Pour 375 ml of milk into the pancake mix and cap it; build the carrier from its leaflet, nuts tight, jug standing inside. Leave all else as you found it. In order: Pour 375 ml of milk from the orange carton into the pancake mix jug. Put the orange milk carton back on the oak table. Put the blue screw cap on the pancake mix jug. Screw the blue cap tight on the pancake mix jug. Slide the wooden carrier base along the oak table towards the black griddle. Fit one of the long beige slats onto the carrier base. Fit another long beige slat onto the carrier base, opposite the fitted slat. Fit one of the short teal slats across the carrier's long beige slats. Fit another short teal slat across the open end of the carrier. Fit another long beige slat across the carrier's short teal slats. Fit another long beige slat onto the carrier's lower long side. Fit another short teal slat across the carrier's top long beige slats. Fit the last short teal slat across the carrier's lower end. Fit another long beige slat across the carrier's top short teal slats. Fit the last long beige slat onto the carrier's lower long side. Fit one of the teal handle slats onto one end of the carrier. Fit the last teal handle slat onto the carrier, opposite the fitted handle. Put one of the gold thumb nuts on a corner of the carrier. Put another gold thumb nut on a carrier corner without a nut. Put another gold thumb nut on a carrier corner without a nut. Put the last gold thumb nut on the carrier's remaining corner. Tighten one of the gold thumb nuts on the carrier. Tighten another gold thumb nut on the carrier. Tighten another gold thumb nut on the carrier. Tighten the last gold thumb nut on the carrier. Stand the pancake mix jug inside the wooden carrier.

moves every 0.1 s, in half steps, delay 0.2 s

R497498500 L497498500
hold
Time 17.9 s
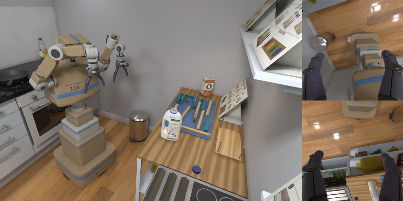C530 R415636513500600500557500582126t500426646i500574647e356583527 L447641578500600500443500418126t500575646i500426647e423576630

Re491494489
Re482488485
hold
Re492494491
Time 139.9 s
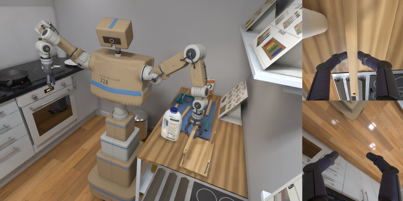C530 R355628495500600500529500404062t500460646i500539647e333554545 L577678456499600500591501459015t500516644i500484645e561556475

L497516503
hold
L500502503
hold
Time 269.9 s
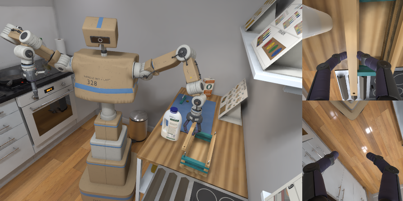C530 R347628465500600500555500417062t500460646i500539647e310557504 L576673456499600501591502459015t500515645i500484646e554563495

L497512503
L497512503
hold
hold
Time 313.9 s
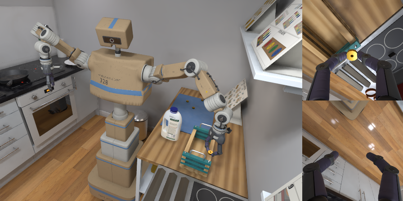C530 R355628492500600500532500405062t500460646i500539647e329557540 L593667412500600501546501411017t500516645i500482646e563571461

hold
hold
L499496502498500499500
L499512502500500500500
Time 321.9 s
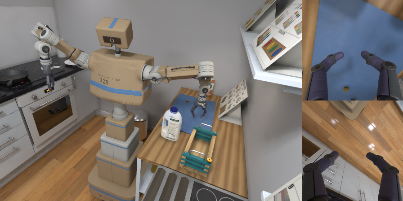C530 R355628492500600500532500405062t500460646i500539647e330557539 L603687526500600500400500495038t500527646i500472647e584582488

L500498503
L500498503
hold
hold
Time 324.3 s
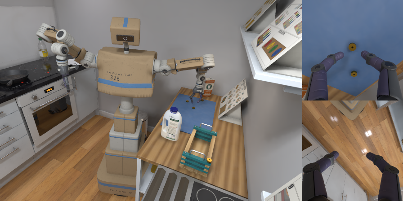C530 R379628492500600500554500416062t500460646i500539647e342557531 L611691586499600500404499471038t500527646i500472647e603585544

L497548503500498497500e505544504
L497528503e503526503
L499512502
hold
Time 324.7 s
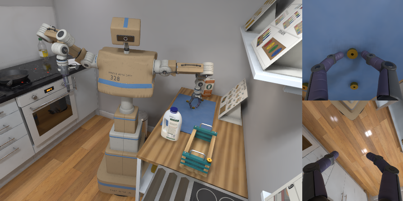C530 R379628492500600500554500416062t500460646i500539647e342557532 L611704586500600500405500470038t500527646i500472647e605599545

hold
Lt500501500
hold
hold
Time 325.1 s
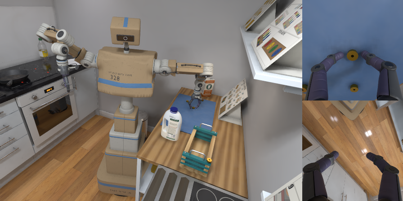C530 R379628492500600500554500416062t500460646i500539647e342557531 L611705586500600500405500470038t500527646i500472647e605601545

L496496505
hold
L496496505
hold
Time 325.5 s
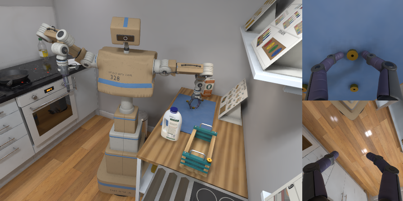C530 R379628492500600500554500416062t500460646i500539647e342557531 L611705587500600500405500470039t500528646i500472647e605601545

hold
hold
Lt500494500i500505500
hold
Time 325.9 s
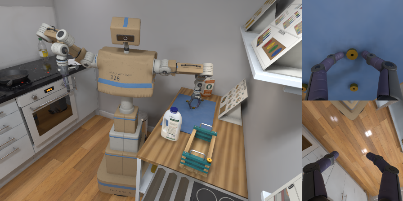C530 R379628492500600500554500416062t500460646i500539647e342557531 L610705587500600500405500470039t500528646i500472647e605601545

Lt500494500i500505500
Lt500494500i500505500
Lt500494500i500505500
Lt500494500i500505500
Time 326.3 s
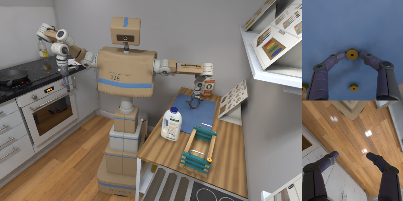C530 R379628492500600500554500416062t500460646i500539647e342557531 L610705587500600500405500470028t500522646i500477647e605601545

Lt500499500i500505500
Lt500496498i500505498
Lt500492497i500511496
Lt500487495i500517493
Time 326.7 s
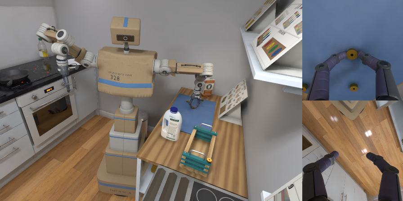C530 R379628492500600500554500416062t500460646i500539647e342557531 L610704587500600500405500470021t500518647i500480647e605601545

Lt500487495i500517493
Lt500487495i500518493
hold
hold
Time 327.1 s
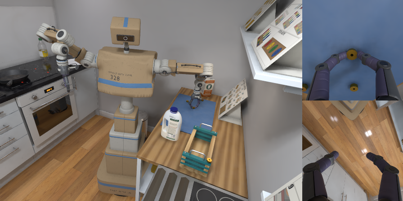C530 R379628492500600500554500416062t500460646i500539647e342557531 L611705587500600500405500470019t500516646i500481646e605601545

Lt500479490i500530486
L499492502t500469482i500543473
L499468502500498500500t500467480i500546469
L498440496500494500500
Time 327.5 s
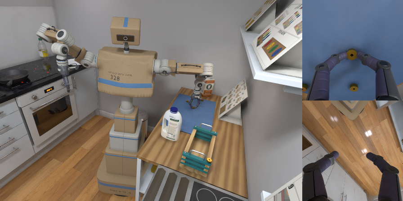C530 R379628492500600500554500416062t500460646i500539647e342557531 L611705587500600500405500470018t500516646i500481646e605601545

L501422467500478500500t500469481
L505418431500458500500
L506430403499448502500t500469482e463392435
L507444386499446502500
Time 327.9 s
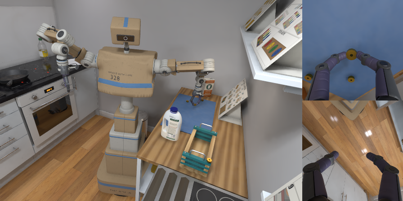C530 R379628492500600499554500416062t500460646i500539647e342557531 L611693582501600500408501460017t500515645i500481646e604592542

L508456379499446502500
L509460377499448502500
L509464377499448502500
L509466377500446500500
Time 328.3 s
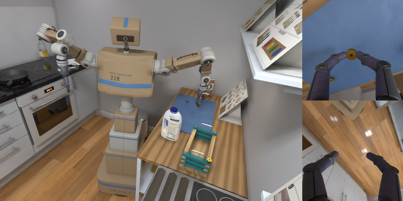C530 R379628491500600500554500416062t500460646i500539647e343557531 L613682558501600500430501429017t500515645i500481646e595572529

L509466374500444500500
L509468374499446502500e455472457
L509472377499446502500
L509474377500446500500
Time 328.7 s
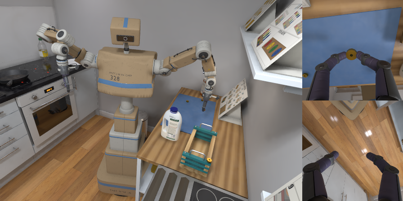C530 R379628491500600500554500416062t500460646i500539647e342557532 L615676532500600501462501408017t500515645i500481646e584561519

L507474376498446499500
L509476374498446499500e496494502
L509478374498446499500e516502518
L509478374498446499500e527518515
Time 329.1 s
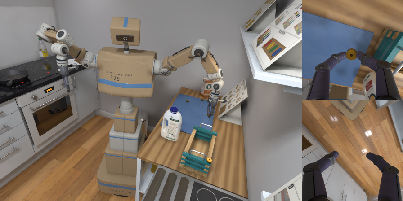C530 R379628492500600500554500416062t500460646i500539647e342557532 L617671506500600501499501400017t500515645i500481646e577558512

L509478374498446499500e522534487
L508480381497450500500
L503488424498468499500
hold
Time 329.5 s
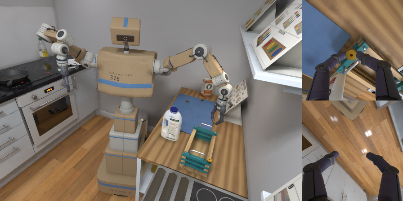C530 R379628492500600499554500416062t500460646i500539647e342557532 L620667479500600501537501407017t500515645i500481646e581561514

L499496502498498499500
hold
hold
L499524502
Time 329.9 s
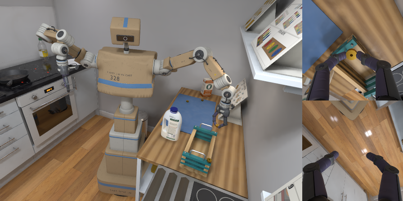C530 R379628492500600499554500416062t500460646i500539647e342557532 L620666473500600500546500411017t500515645i500481646e582565510

L500548503502500501500
L500548503i500547468
L500532503
L497520503
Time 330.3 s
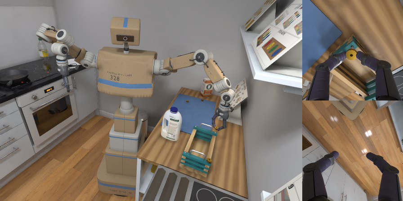C530 R379628491500600500554500416062t500460646i500539647e342557532 L620673473499600501546501411017t500515645i500481646e583568508

L497514503
L497506503
hold
hold
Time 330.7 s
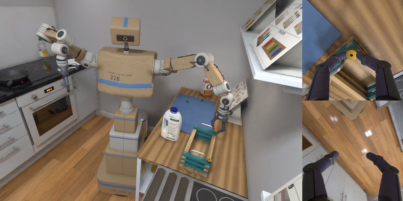C530 R379628492500600500554500416062t500460646i500539647e342557532 L620678473499600501546501411017t500515645i500481646e585572507

L499500502
L499502502501508498500
L497500503501540498500
L495498503500576500500
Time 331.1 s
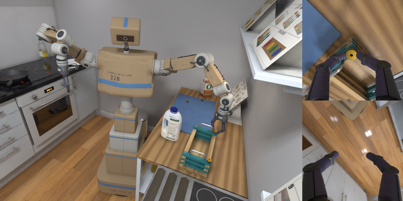C530 R379628492500600500554500416062t500460646i500539647e342557532 L621678473499600501546501411017t500515645i500481646e585573507

L495498503500596500500
L495498503500602500500
L496498505500600500500
L496498505499600502500e497500497
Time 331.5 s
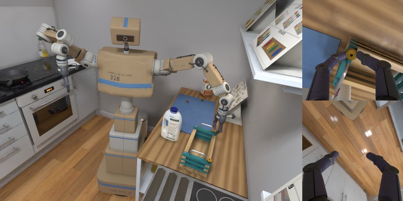C530 R379628492500600500554500416062t500460646i500539647e342557532 L620679473501600502494502400017t500515645i500481646e582573504

L496498505499602502500e503498505
L496498505499600502500e505498507
L498498506498600499500e502500501
L498498506498592499500e500500500
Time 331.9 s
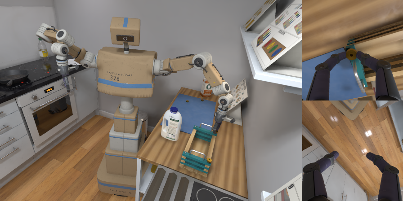C530 R379628492500600500554500416062t500460646i500539647e342557532 L620679473501600501429501429017t500515645i500481646e581572503

L496498505500560500500
L497498503t500470483
hold
hold
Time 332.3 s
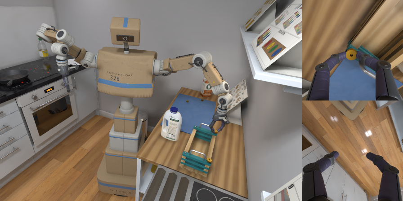C530 R379628492500600500554500416062t500460646i500539647e342557532 L620679473502600500403502475017t500514645i500481646e581571503

Lt500484493i500527488
L497496503t500499500i500501500
Lt500502500i500498500
Lt500504500i500496500
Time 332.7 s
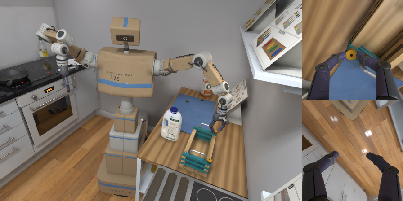C530 R379628492500600500554500416062t500460646i500539647e342557532 L620679473502600500403501476018t500515645i500481646e581571503

Lt500510500i500493500
Lt500511500i500492500
Lt500508500i500496500
L499492502t500503500
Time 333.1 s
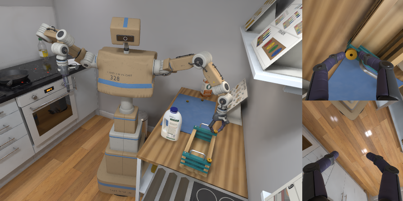C530 R379628492500600500554500416062t500460646i500539647e342557532 L620679474501600500403501475030t500522645i500475646e581571503

L499470502
L505448507
L533442520500496500500
L564452535500492500500
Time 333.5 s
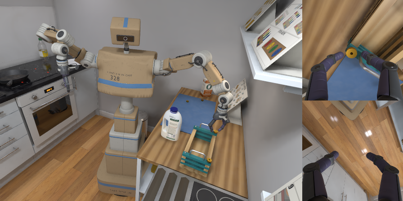C530 R379628491500600500554500416062t500460646i500539647e342557532 L620675473501600500403501475039t500527645i500472646e580570504

L590480552500490500500
L594506566500490500500
L584524581500490500500
L570530590500490500500
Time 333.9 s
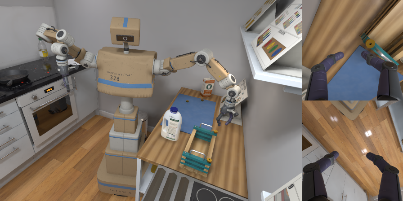C530 R379628492500600500554500416062t500460646i500539647e342557532 L634669481501600500405501470038t500527645i500472646e584569510

L555536603500490500500
L538538607500490500500
L523538610500490500500
L513540612501490498500
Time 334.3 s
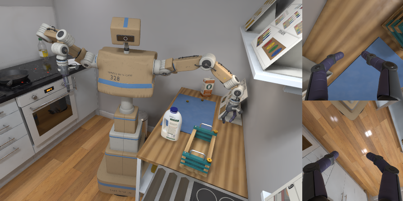C530 R379628492500600500554500416062t500460646i500539647e342557532 L648676500500600500407500463038t500527645i500472646e594578519

L502542613501490498500
L495538603500492500500
L494522563500494500500
L497506526
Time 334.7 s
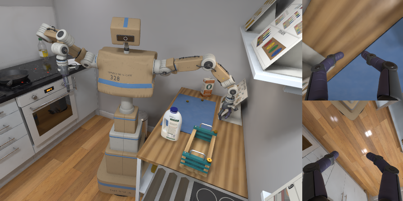C530 R379628492500600500554500416062t500460646i500539647e342557532 L650685523500600500410500457038t500527645i500472646e599581529

hold
hold
hold
hold
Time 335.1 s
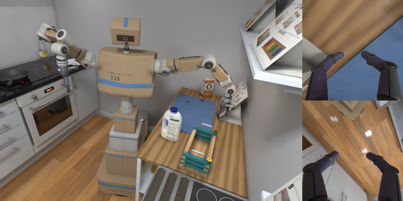C530 R379628491500600500554500416062t500460646i500539647e342557532 L650687528500600500411500455038t500527645i500472646e600582532

L499496504
hold
hold
L499496502
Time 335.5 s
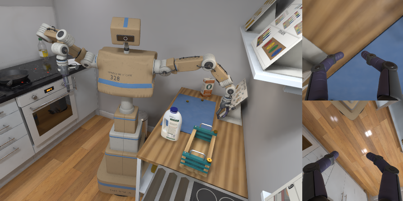C530 R379628492500600500554500416062t500460646i500539647e342557532 L650687529500600500411500455038t500527645i500472646e600582532

hold
hold
B500500504
B499500514
